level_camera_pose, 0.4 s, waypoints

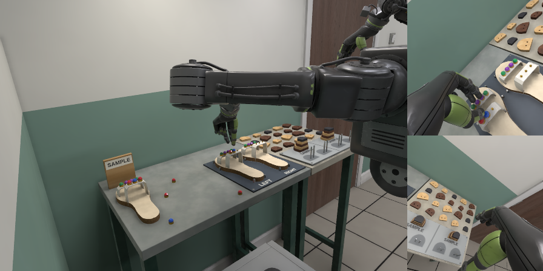R 569 74 1017, 0 100 0, -44 0 90, 96, tips 15 -12 123, 21 106 124, 4 106 125, -13 107 122, -28 104 102. L 82 317 904, 9 100 1, 28 -1 -96, 17, tips 15 -31 125, 24 -63 126, 6 -63 125, -10 -41 66, -21 -39 60. Camera 424, -2 30 95, 100 7 0
R642519504500600500456500590096t500500500i500500500m500500500r500500500l500500500 L521579476509600501528499404017t500500500i500500500m500500500r500500500l500500500

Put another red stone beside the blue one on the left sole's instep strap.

L521577465507600500518499402017i500501500
